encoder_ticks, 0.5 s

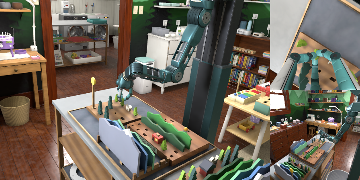R joints 4 16 93 -52 -98 -108, 468 -146 71, 0 -20 -98, -1 98 -20, 2, tips 0 -3 146, 11 6 151, -11 6 151. Torso joints 692. Base. Camera 1149 875 645, -56 -74 -39, -81 58 6
2099,2234,3106,1455,934,814,2,0,-3,146,11,6,151,-11,6,151,692,0,0,2048

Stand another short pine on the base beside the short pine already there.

2094,2248,3136,1444,902,788,17,0,8,139,-19,-10,127,19,-10,127,692,0,0,2048
